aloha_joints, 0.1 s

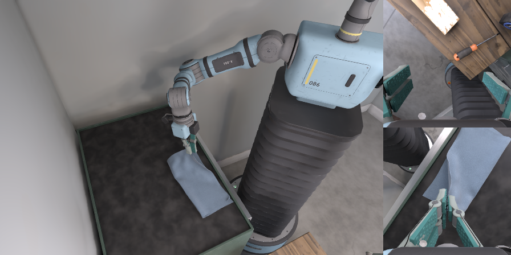R joints 11 60 107 75 -104 -64, 331 -388 104, 3 19 -98, 99 -14 0, 2. L joints 68 0 46 0 -114 0, 552 212 157, 0 0 -100, 0 -100 0, 120. Torso joints 492. Camera 865 -209 833, -64 -21 -74, -34 94 3
[1.188, 0.001, 0.802, 0.000, -1.990, 0.000, 1.00, 0.199, 1.055, 1.862, 1.304, -1.821, -1.109, 0.01, 0.492]

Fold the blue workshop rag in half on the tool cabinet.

[1.188, 0.001, 0.803, 0.000, -1.991, 0.000, 1.00, 0.185, 1.058, 1.874, 1.301, -1.815, -1.110, 0.00, 0.492]
